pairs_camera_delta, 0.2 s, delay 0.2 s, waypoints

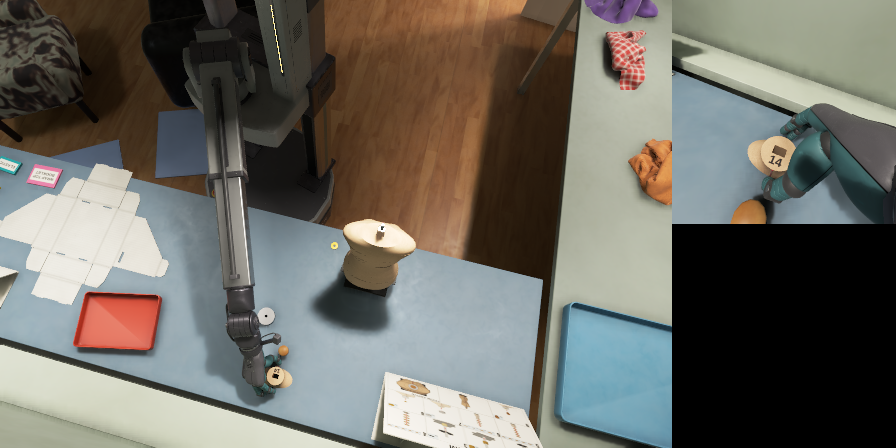R -185 457 1339, 41 41 82, -24 91 -34, 68, tips 15 6 122, 24 89 123, 6 90 123, -9 31 78, -18 32 70. Base. Camera 2178, 0 -34 -94

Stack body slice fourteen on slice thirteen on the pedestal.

position x=+2 y=+2 z=+5 rotation rx=+0.0 ry=-0.2 rz=+0.7 grip=-3 thumb thumb_x=+0 thumb_y=+2 thumb_z=+0 index index_x=+0 index_y=-5 index_z=+1 middle middle_x=+0 middle_y=-2 middle_z=+0 ring ring_x=+0 ring_y=+0 ring_z=+0 little little_x=+1 little_y=+0 little_z=+0 | base forward=+0 left=+0 turn_left=+0.0
